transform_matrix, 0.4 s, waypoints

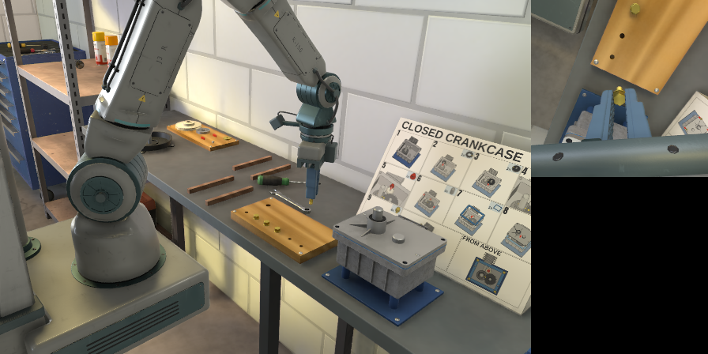R 461 -100 157, 0 0 -100, 87 49 0, 11. Base. Camera -214 -694 582, 61 68 -40, 75 -66 2
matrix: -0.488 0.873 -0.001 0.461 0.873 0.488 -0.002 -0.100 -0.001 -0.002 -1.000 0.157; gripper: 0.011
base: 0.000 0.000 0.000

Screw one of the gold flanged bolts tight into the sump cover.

matrix: -0.518 0.855 -0.002 0.512 0.855 0.518 -0.005 -0.253 -0.003 -0.004 -1.000 0.198; gripper: 0.007
